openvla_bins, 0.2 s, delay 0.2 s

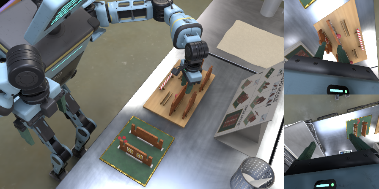R -251 77 720, -6 64 77, 52 -64 57, 110. L 191 -33 1192, -7 64 76, -30 -74 60, 38. Base. Camera 1045, 7 -64 -77

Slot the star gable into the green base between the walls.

128 128 128 128 128 128 255 150 107 142 131 111 105 88 128 128 128
